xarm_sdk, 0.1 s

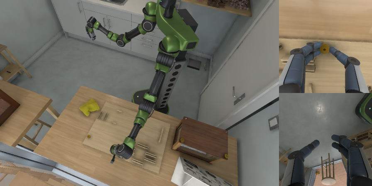R 626 -592 956, 0 0 -100, -61 79 0, 32, tips 0 -25 145, 12 24 147, -12 24 147. L 538 690 847, 0 0 -100, 81 -58 0, 20, tips 0 18 145, 12 -19 147, -12 -19 147. Base. Camera 498 929 2038, -18 -52 -83, -97 23 6
right.set_servo_cartesian([625.8, -591.5, 955.9, 180.0, 0.0, -142.3])
right.set_gripper_position(213)
right.move_thumb(0.0, -24.7, 145.3)
right.move_index(11.5, 23.8, 146.6)
right.move_middle(-11.5, 24.1, 146.9)
left.set_servo_cartesian([538.0, 690.1, 846.7, -179.9, -0.2, 54.5])
left.set_gripper_position(133)
left.move_thumb(0.0, 18.0, 145.3)
left.move_index(11.5, -18.9, 146.7)
left.move_middle(-11.5, -18.9, 146.8)
base.move(0.0, 0.0, 0.0)

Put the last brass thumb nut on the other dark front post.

right.set_servo_cartesian([625.7, -591.4, 956.0, 179.9, 0.0, -142.3])
right.set_gripper_position(215)
right.move_thumb(0.0, -24.3, 145.5)
right.move_index(11.5, 23.5, 146.0)
right.move_middle(-11.5, 24.0, 146.9)
left.set_servo_cartesian([538.2, 690.1, 847.0, -179.9, -0.2, 54.5])
left.set_gripper_position(11)
left.move_thumb(0.0, 5.0, 140.3)
left.move_index(11.5, -7.9, 142.7)
left.move_middle(-11.5, -7.9, 142.8)
base.move(-0.1, 0.1, 0.0)
